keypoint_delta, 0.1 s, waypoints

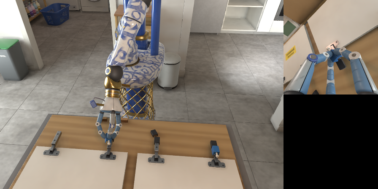R -130 653 561, -6 70 -72, -33 66 67, 12, tips 0 -4 145, 16 9 146, -18 9 146. Base. Camera 1549, 0 62 78, 100 0 0

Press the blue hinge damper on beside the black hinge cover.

R500500500489506508511493493t500502499i483496492m516496493 B501500500
